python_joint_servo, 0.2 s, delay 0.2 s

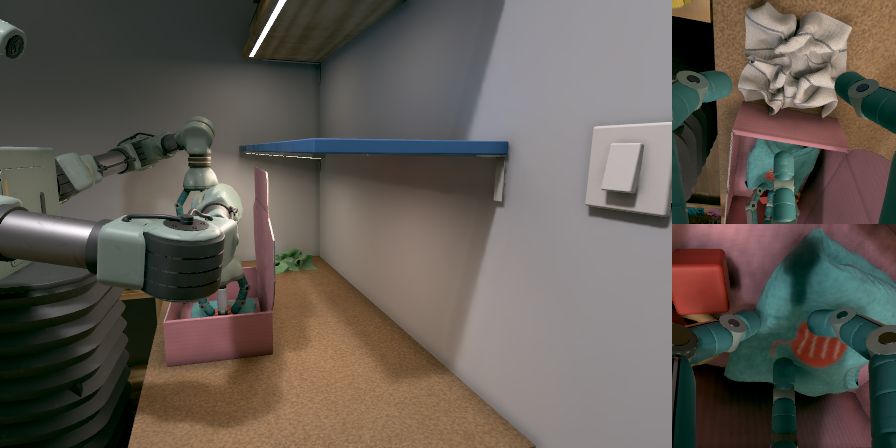R joints 80 18 -83 109 -128 100 147, 427 31 48, 0 23 -97, -4 97 23, 39, tips 0 -28 147, 24 14 147, -24 14 146. L joints 117 70 -98 122 -116 123 55, 370 350 190, 0 0 -100, 71 70 0, 81, tips 0 48 147, 42 -25 147, -41 -24 146. Torso joints 264. Base. Camera 463 -840 385, 23 96 -17, 97 -23 1
right.servo_j([1.402, 0.316, -1.455, 1.898, -2.237, 1.739, 2.559])
right.gripper.move(0.039)
right.move_thumb(0.000, -0.028, 0.147)
right.move_index(0.024, 0.014, 0.147)
right.move_middle(-0.024, 0.014, 0.146)
left.servo_j([2.036, 1.223, -1.712, 2.137, -2.030, 2.153, 0.958])
left.gripper.move(0.081)
left.move_thumb(0.000, 0.048, 0.147)
left.move_index(0.042, -0.025, 0.147)
left.move_middle(-0.041, -0.024, 0.146)
torso.move(0.264)
base.move(0.000, 0.000, 0.000)

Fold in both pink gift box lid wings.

right.servo_j([1.541, 0.267, -1.465, 1.877, -2.171, 1.872, 2.541])
right.gripper.move(0.052)
right.move_thumb(0.000, -0.034, 0.147)
right.move_index(0.030, 0.017, 0.147)
right.move_middle(-0.030, 0.017, 0.146)
left.move_index(0.042, -0.024, 0.147)
left.move_middle(-0.042, -0.024, 0.146)
